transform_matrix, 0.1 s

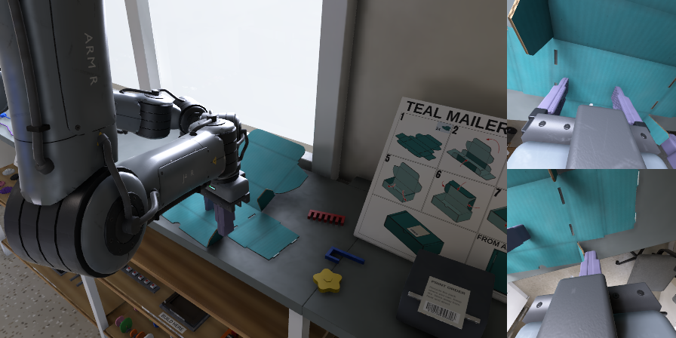R 293 -149 51, 0 0 -100, -9 -100 0, 0. L 369 14 15, 0 0 -100, -7 -100 0, 83. Base. Camera -153 -593 565, 66 54 -52, 63 -78 -2
right matrix: 0.996 -0.090 -0.002 0.293 -0.090 -0.996 -0.001 -0.149 -0.002 0.001 -1.000 0.051; gripper: 0.000
left matrix: 0.998 -0.066 0.000 0.369 -0.066 -0.998 -0.001 0.014 0.000 0.001 -1.000 0.015; gripper: 0.083
base: 0.000 0.000 0.000

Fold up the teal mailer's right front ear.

right matrix: 0.996 -0.088 -0.002 0.294 -0.088 -0.996 0.002 -0.131 -0.002 -0.002 -1.000 0.049; gripper: 0.004
left matrix: 0.999 -0.051 -0.002 0.367 -0.051 -0.999 0.000 0.018 -0.002 0.001 -1.000 0.005; gripper: 0.084
